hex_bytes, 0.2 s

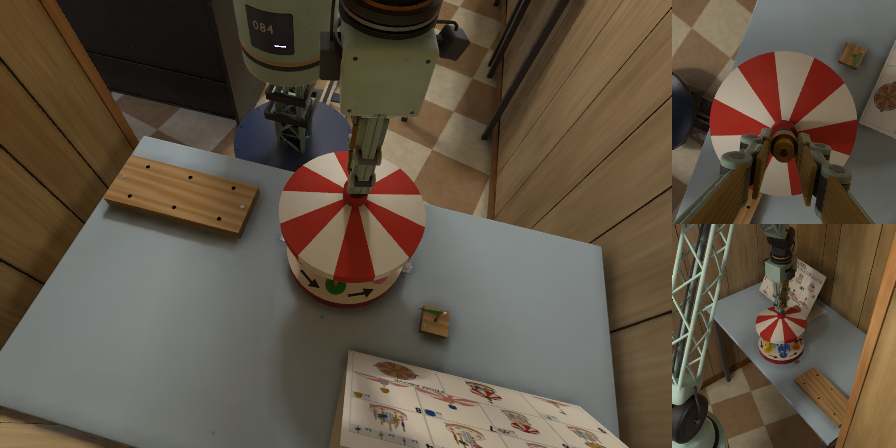R 58 445 336, 0 100 0, 1 0 -100, 30. Camera 733, 5 88 48, 100 -5 0

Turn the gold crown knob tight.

8008008008017FEBDEDFD
